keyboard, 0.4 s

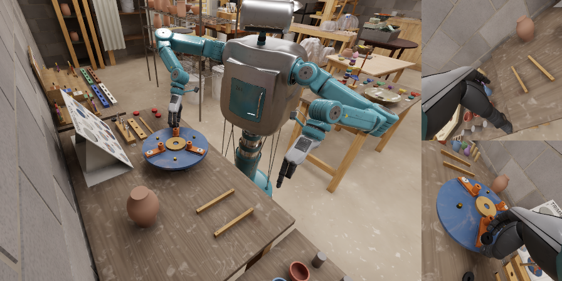R -152 583 893, -1 100 1, -28 1 -96, 36, tips 16 21 124, 24 72 125, 6 72 125. L 262 494 475, 0 100 1, 65 0 76, 72, tips 15 12 123, 16 -106 124, 6 -44 74. Base. Camera 706, 2 61 79, 100 -3 0

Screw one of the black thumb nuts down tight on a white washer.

R> f1 s1 q26 x1 L> x1
